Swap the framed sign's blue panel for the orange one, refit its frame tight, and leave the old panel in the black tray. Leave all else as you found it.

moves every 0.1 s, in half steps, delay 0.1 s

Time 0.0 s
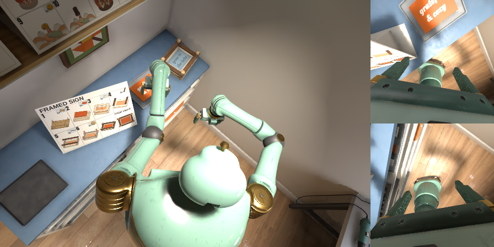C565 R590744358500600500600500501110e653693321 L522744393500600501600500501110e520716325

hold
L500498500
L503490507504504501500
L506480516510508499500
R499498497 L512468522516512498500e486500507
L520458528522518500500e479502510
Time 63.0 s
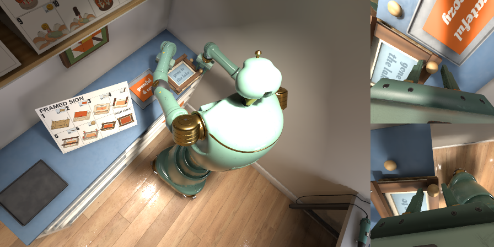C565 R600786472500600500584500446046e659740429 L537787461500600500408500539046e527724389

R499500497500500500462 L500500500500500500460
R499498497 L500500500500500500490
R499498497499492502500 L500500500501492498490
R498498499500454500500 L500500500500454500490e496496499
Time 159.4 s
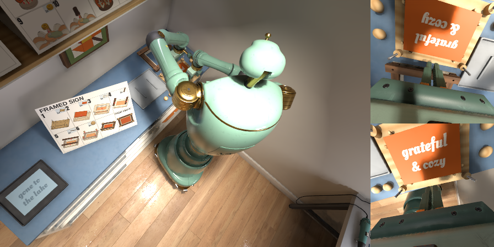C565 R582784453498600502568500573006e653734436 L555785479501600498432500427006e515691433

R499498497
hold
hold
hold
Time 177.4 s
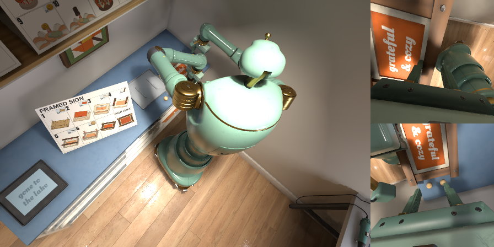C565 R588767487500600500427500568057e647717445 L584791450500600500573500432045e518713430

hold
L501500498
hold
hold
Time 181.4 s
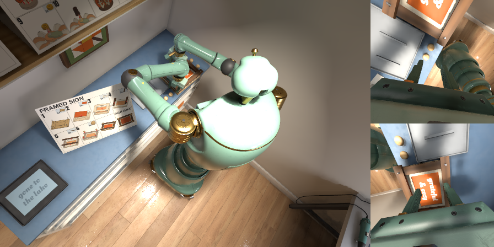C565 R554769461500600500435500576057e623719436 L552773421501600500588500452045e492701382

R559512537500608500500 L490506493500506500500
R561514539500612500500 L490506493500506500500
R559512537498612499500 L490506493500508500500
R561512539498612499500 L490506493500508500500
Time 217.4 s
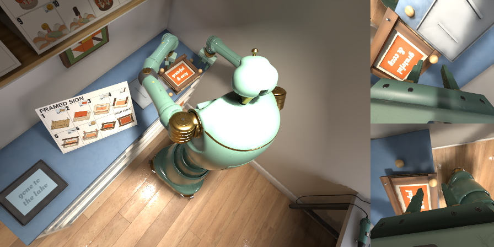C565 R600773472500600500582500443046e664728438 L536773460500600500403500526046e510709393

R498498499 B499505536
L497500498 B499507549
B499507555
B498507555
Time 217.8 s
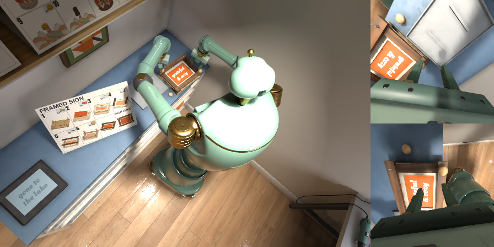C565 R585773469500600500588500452046e652728442 L523773452500600500401500517046e503709382

B499506546
B500504531
B500502513
L503500502499500502500
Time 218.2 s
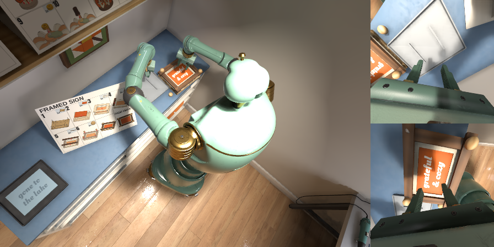C565 R564773463500600500593500464046e634728446 L505773438500600500400500503046e496709366

hold
L501498498
hold
hold
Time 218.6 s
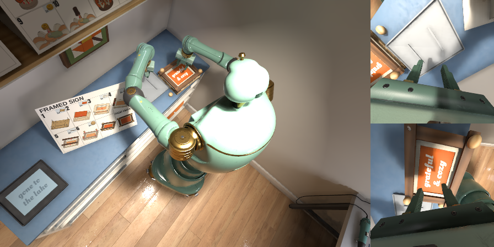C565 R564773464500600500594500465046e634728446 L505773437500600500400500502046e496709366

hold
R508500510500502500500 L515500496500480500500
R514502522500506500500 L530502491501456498500
R524506536500508500500 L547504488501432498500
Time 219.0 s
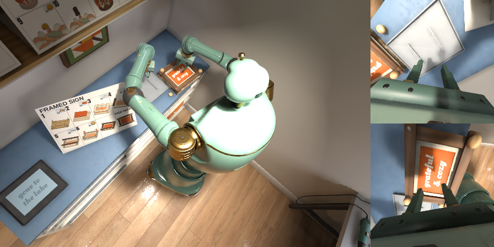C565 R565773464500600500593500464046e634728446 L506773437500600500400500496046e496709366

R530508545500510500500 L559506487498412499500
R535508552500514500500 L571508485498398499500
R537508556500514500500 L573508484498392499500
R537508556502514501500 L574508483498390499500e510488514
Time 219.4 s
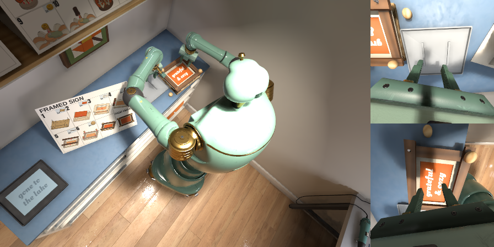C565 R571775474500600500590500456046e638727447 L518774434500600500422500438046e496709366

R537508556502514501500 L577508482498388499500
R539508557500514500500 L576508481498388499500
R539508557500514500500 L574508483498388499500
R537508556503514499500 L574508483498388499500
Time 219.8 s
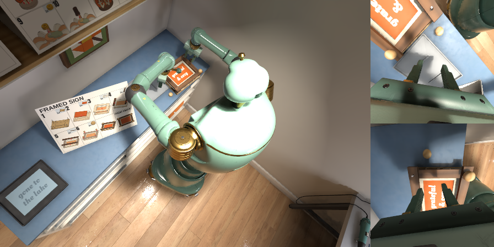C565 R580777489500600499584500446046e640725449 L537777430500600500505500400046e500707370

R535510555503512499500 L572512483498392499500
R531530547502510501500 L561530485500408500500
R524548533500508500500 L546550490500432500500
R510552517 L524554492498464499500
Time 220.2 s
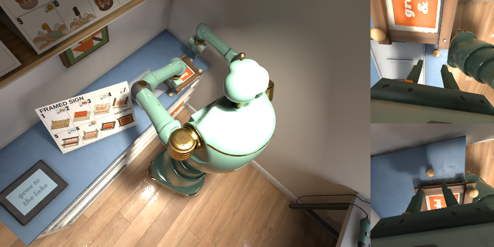C565 R587782500500600500579500439046e638725449 L551782427500600501571501430046e506708374

R502544504503502499500 L508546496498488499500
R499526497 L501526498
hold
hold
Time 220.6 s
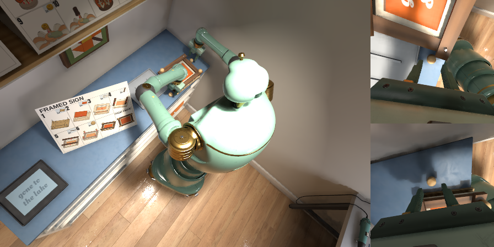C565 R588790501500600500578500437046e637726448 L553790426500600500578500438046e509712374

R500498500
hold
hold
hold
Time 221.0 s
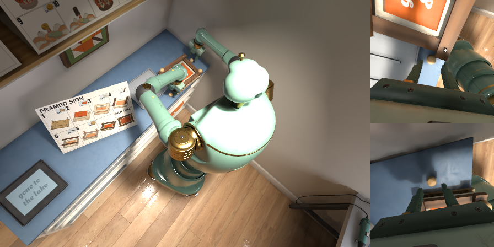C565 R588790501500600500578500437046e637726448 L553790426500600500578500437046e509712374

hold
hold
R498498499
hold
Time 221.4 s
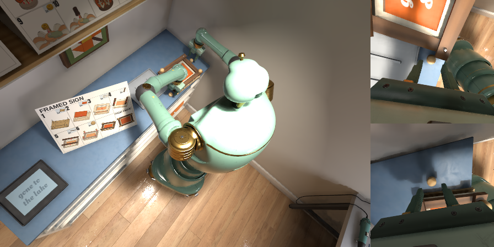C565 R588790501500600501578500437046e637726448 L553790426500600500578500437046e508712374

hold
hold
R500514500 L498514499
R502528501 L496528499
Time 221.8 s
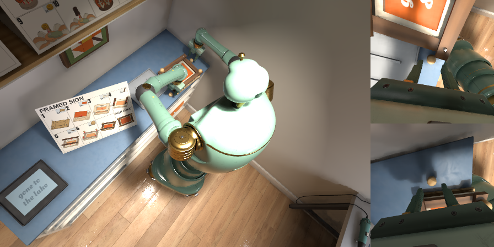C565 R588790501500600501578500437046e636726448 L553791426500600500578500437046e509713374

R502538501 L496538499
R501540503 L496542499
R500534500 L497538498
R501526498500500500500 L498526499
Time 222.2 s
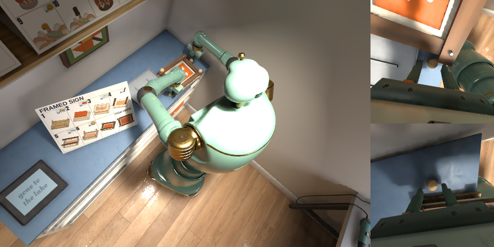C565 R588798502500600500578500437046e633728447 L552798426500600500578500437046e511717373

R501514498 L501512498
hold
R500498500
R500498500500500500460 L500500500500500500460
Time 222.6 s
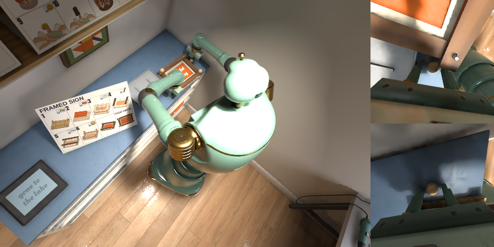C565 R588801502500600500578500437046e631728446 L552802426500600500578500437046e512719372

R500498500500500500460 L500500500500500500460
R501500498500500500460 L500498500500500500465
R501500498500500500490
R500498500500500500490
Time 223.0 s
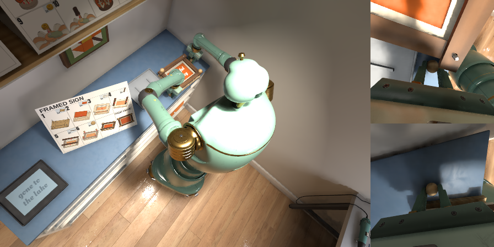C565 R588801502500600500578500437027e631728446 L552802426500600500578500437027e512719372

R500498500500500500490
hold
L501500498
hold
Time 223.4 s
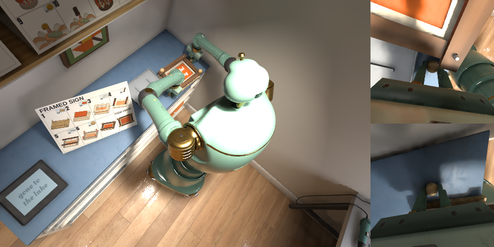C565 R588801502500600500578500437027e630728446 L552802426500600500578500437027e512719372

hold
hold
R500480500 L500478500
R500456500 L500456500
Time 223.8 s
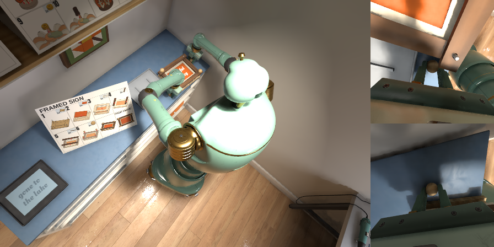C565 R588801502500600500578500437027e631728446 L552802426500600500578500437027e511718373

R500432500 L498430499e476452508
R498418499500496500500 L501416498500498500500
R497418498500476500500 L503414499500490500500
R494428498498450499500 L504424501500480500500
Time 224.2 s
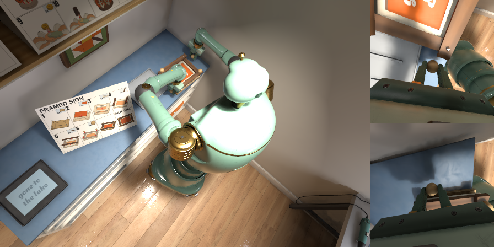C565 R587788502500600501579501438027e636726448 L552788426500600501578500438027e507710374

R489458498498422499500 L508456503498468499500
R487484498497402501500 L510484507498458499500
R486498495497394501500 L510498507498456499500
R485498497500394500500 L511500505500456500500
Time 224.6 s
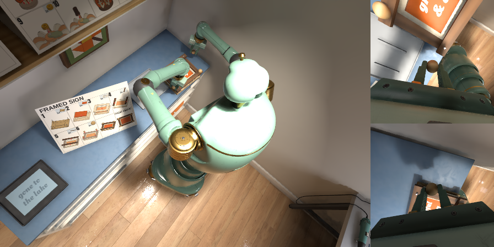C565 R586778501500600500599500489027e637723450 L553778427500600500591500458027e506703375

R485498497500392500500 L511500505500456500500
R486500495500394500500 L511498505500458500500
R488500497500392500500 L509498504500456500500
R488498497500392500500 L509498504500456500500
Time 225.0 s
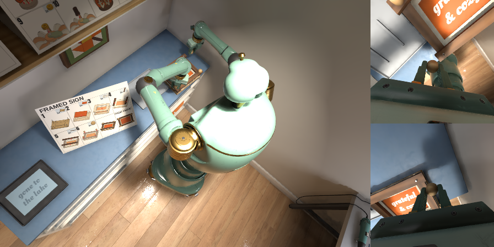C565 R582778501500600500576500565027e634722450 L556778428500600500600500490027e509702377

R485498497500392500500 L511500505500456500500
R485500497500392500500 L511500505500456500500
R488498497500392500500 L511498505500456500500
R488498497500392500500 L511498505500456500500
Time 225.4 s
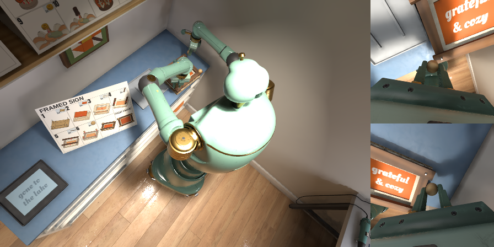C565 R579778500500600500504500600027e631722449 L558778430500600500597500524027e511700379

R485498497500394500500 L509498504500458500500
R485498497500392500500 L509498504501456498500
R486498495500390500500 L511500505501456498500
R488500497499392502500 L511500505500458500500
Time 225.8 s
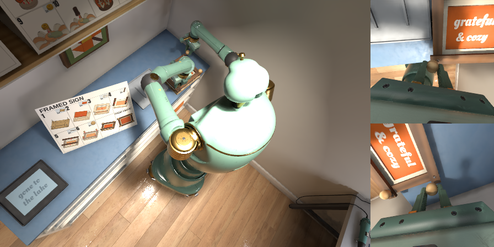C565 R576778500500600500429500570027e628721449 L560778431500600500583500555027e514699380

R488500497499394502500 L511498505500456500500
R485498497500392500500 L509498504500456500500
R485498497500392500500 L511500502500458500500
R486498495500392500500 L511498505500456500500
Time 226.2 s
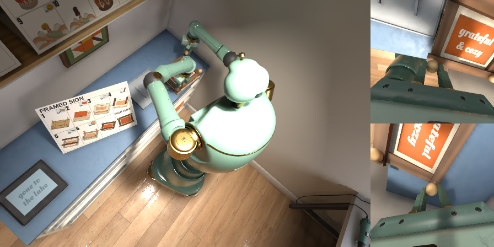C565 R573778499500600500400500496027e625720449 L562778432500600500561500580027e516698382

R488498497501400503500 L511498505500458500500e514486507
R489500498499410502500 L509502504500464500500
R492510497500436500500 L506512502500474500500
R496518499500462500500 L502522501500486500500
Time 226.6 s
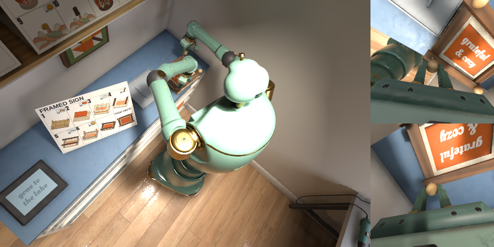C565 R570778499500600499430499428027e623720449 L564779433500600500533500594027e520696383

R498514499500484500500 L501518498500494500500
hold
hold
L500498500
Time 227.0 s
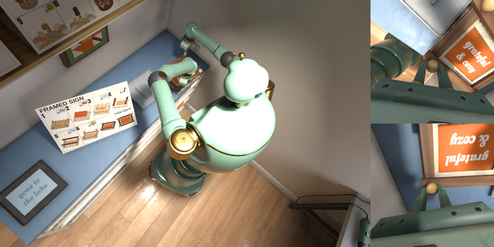C565 R570781499500600500444500417027e621720448 L565782433500600500526500597027e521698383

hold
R500500500500498500500
hold
hold
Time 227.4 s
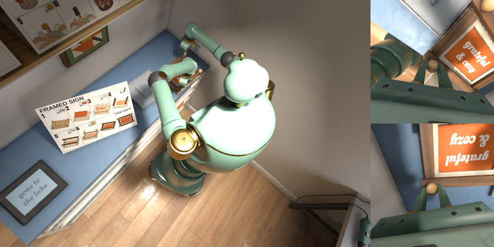C565 R570781499500600500445500417027e621720448 L565782433500600500526500597027e521698383

R503504502 L498508496
R506510506 L496516495
L497512498
hold
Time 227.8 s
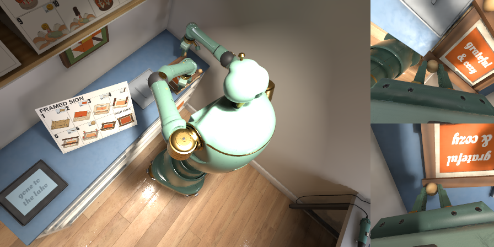C565 R570783499500600500445500417027e621720448 L564784433500600500526500597027e521699383

hold
R501500498
hold
hold
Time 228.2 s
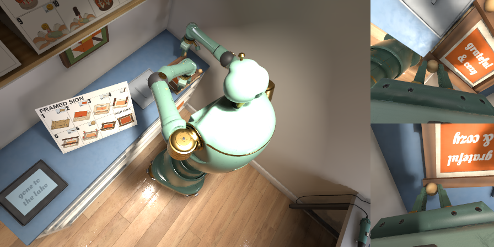C565 R570783500500600500445500417027e621720448 L564784433500600500526500597027e521699383

hold
R501506498 L499506497
R500512500503500499500 L498514499498500499500
R500514500 L498516499
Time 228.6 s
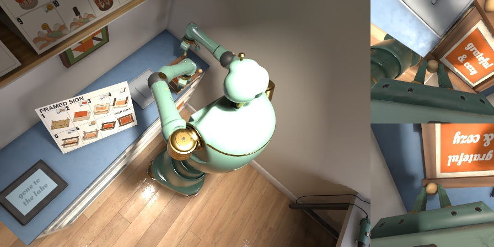C565 R570784500500600500444500417027e620721448 L564785433500600500526500597027e521700383

R500514500 L501516498
L501508498
hold
hold
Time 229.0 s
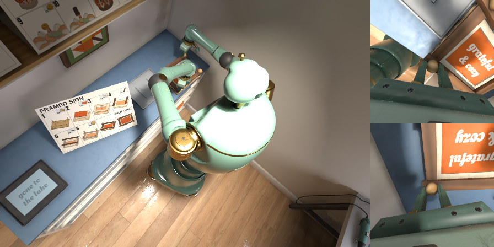C565 R570786500500600501445501417027e620721447 L564787433500600500526500597027e522702383

R500504500500546500500 L499508497500546500500
R500504500500594500500 L499508497500592500500
R498504499500610500500 L501508498500608500500
R498504496502610501500 L500508500501612498500
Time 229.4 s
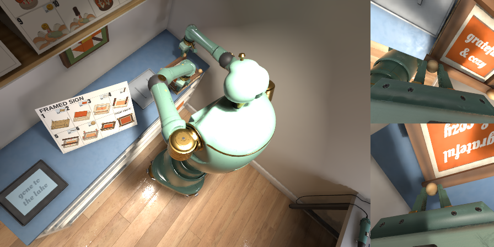C565 R571786500501600500414501449027e619721447 L564787433500600500565500576027e521704382

R498504496502612501500e504500501 L502508501501612498500e499516494
R495504497499610502500 L502508501501610498500
R493504496499610502500 L503508502501610498500
R493504496501610503500 L503508502501610498500
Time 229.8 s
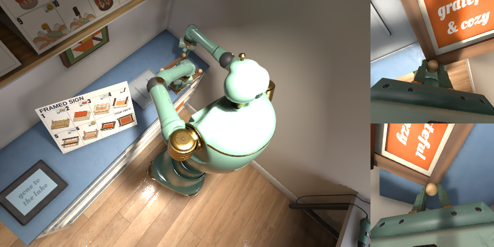C565 R571786500501600501404501529027e619720447 L563787433500600499600500503027e520707381

R496504495501612503500 L503508502501612498500
R496504495501610503500 L504506501503610499500
R495504497501608503500 L504506501501610498500
R494504498501610503500 L504506501501612498500e502512497
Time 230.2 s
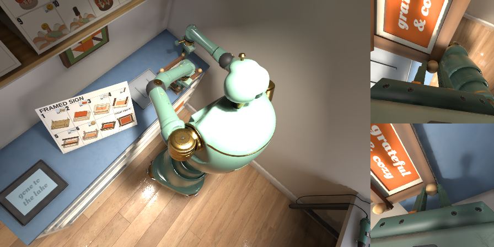C565 R571786500500600501458499591027e619722446 L563787433500600500569500428027e520711379

R496504499501612503500 L503506499501612498500
R497504501502612501500 L504506498500610500500
R499504502502610501500 L504506498500610500500
R499504504502612501500 L502506497500612500500
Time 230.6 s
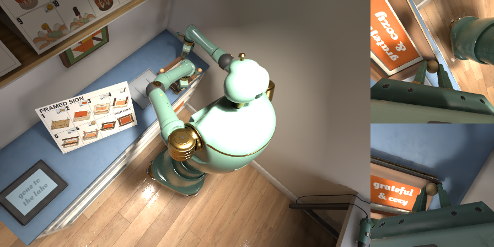C565 R570786499500600500539500592027e619723446 L563787433500600500493500400026e520713379

R499504504502612501500 L503506495500612500500
R501504506503612499500e502500501 L502506494500610500500
R503504507503612499500 L502506494498610499500e498506496
R504504508504612501500 L502506494498612499500
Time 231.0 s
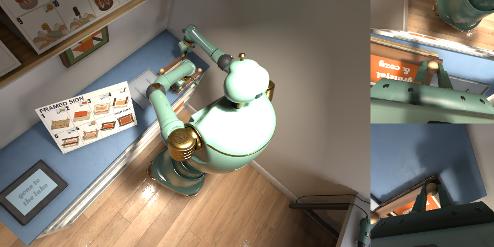C565 R570786499500600499590500543027e618723446 L564787434500600500428500431026e520715378

R504504508504610498500 L500506493498612499500
R506504509503612499500 L500506493498612499500
R507504507503612499500 L498506492498610499500
R510504507504604498500 L498506492500604500500
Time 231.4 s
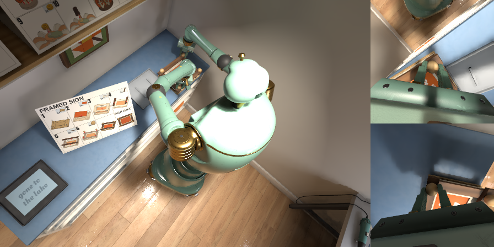C565 R569786499499600500588501452027e617724445 L564787434500600500402500517026e521717377

R510504507502566497500 L497506493498564499500
R508504506502524497519 L497506493497522501520
hold
hold
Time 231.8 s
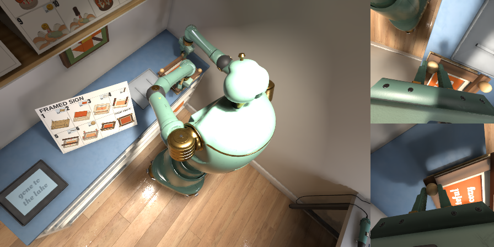C565 R569786499500600500563500422029e617724444 L564787433500600501416500554031e521718377

hold
R500496500500492500500 L501498498500494500500
R500498500500454500500 L500498500500454500500
R500500500500412500500 L500498500500412500500e498488503
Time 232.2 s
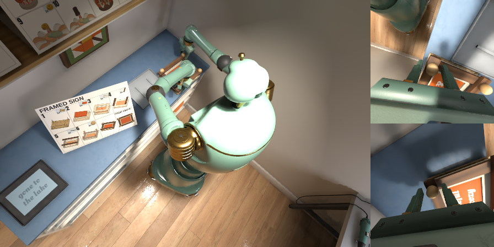C565 R570787500500600501564500423046e617724445 L564788433500600500415500552046e521718377

R501500498500394500500 L501500498498394499500
R499498497500390500500 L501500498498390499500
R500498500498390499500 L500498500499390502500
R500498500498392499500 L500498500499392502500
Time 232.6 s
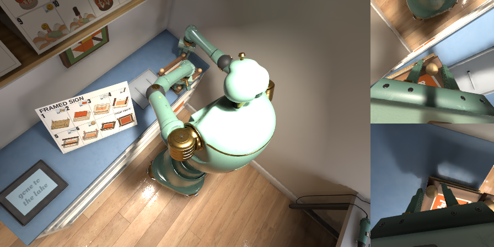C565 R570787500500600501600500498046e618723445 L564788433501600499404500470046e520716378

R500498500498392499500 L501500498500392500500e498488506
R501500498500390500500 L501500498500390500500
R501500498500392500500 L500498500500392500500
R501500498498392499500 L500498500497392501500
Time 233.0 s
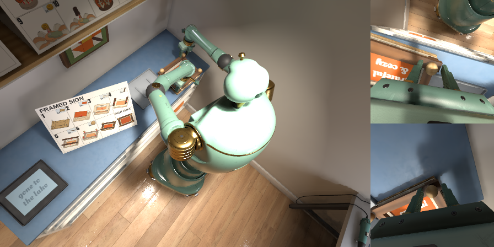C565 R570787500500600501569499572046e619723445 L564788433500600500458500409046e520714378

R500498500498390499500 L501500498497390501500
R500498500500390500500 L501500498500390500500
R501498498500390500500e506494506 L501498498500390500500e498484506
R501500498498390499500 L500498500498390499500
